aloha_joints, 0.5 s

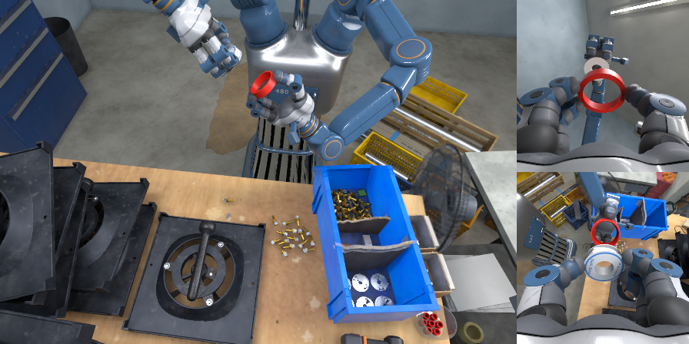R joints 10 38 24 44 4 97 0, 559 -148 499, 0 63 -77, 99 13 11, 43, tips 0 -33 116, 16 31 117, -16 33 117. L joints 23 80 52 76 69 76 40, 560 -60 421, -2 -68 73, 0 73 68, 51, tips 0 38 116, 15 -35 117, -15 -36 117. Torso joints 229. Camera 1078 -18 879, -55 -7 -83, -12 99 0
[0.406, 1.402, 0.899, 1.322, 1.197, 1.331, 0.695, 0.44, 0.000, 0.038, 0.116, 0.015, -0.035, 0.117, -0.015, -0.036, 0.117, 0.176, 0.672, 0.426, 0.773, 0.071, 1.688, 0.000, 0.37, 0.000, -0.033, 0.116, 0.016, 0.031, 0.117, -0.016, 0.033, 0.117, 0.229]

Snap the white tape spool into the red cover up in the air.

[0.406, 1.401, 0.899, 1.323, 1.197, 1.331, 0.695, 0.31, 0.000, 0.028, 0.113, 0.013, -0.027, 0.115, -0.014, -0.028, 0.115, 0.205, 0.592, 0.424, 1.006, 0.157, 1.471, 0.144, 0.25, 0.000, -0.021, 0.111, 0.013, 0.022, 0.114, -0.013, 0.023, 0.114, 0.229]
